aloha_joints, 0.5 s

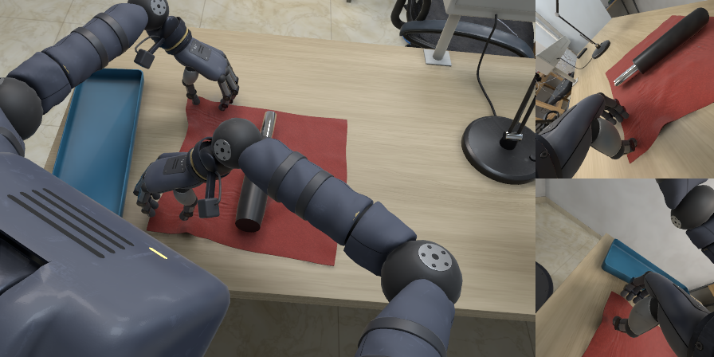R joints 77 -2 -89 81 100 -56 -37, 394 206 35, -2 4 -100, -38 92 4, 40, tips 15 20 124, 21 74 126, 4 74 126, -12 75 121, -27 77 109. L joints 67 40 -59 50 102 -74 -68, 657 304 21, 1 -3 -100, -38 92 -3, 40, tips 15 -19 124, 21 -74 125, 4 -74 126, -12 -75 122, -28 -76 110. Torso joints 575. Camera 30 -152 821, 53 26 -81, 52 -85 7
[1.172, 0.691, -1.022, 0.865, 1.779, -1.290, -1.179, 0.41, 0.015, -0.019, 0.124, 0.021, -0.074, 0.125, 0.004, -0.074, 0.126, -0.012, -0.075, 0.122, -0.028, -0.076, 0.110, 1.344, -0.027, -1.562, 1.410, 1.745, -0.973, -0.652, 0.41, 0.015, 0.020, 0.124, 0.021, 0.074, 0.126, 0.004, 0.074, 0.126, -0.012, 0.075, 0.121, -0.027, 0.077, 0.109, 0.575]

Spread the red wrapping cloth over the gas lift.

[1.165, 0.685, -1.020, 0.856, 1.776, -1.281, -1.187, 0.41, 0.015, -0.019, 0.124, 0.021, -0.074, 0.125, 0.004, -0.074, 0.125, -0.012, -0.075, 0.121, -0.028, -0.077, 0.110, 1.313, -0.027, -1.580, 1.392, 1.717, -0.951, -0.661, 0.41, 0.015, 0.020, 0.125, 0.021, 0.074, 0.126, 0.004, 0.074, 0.126, -0.013, 0.074, 0.121, -0.027, 0.077, 0.109, 0.575]
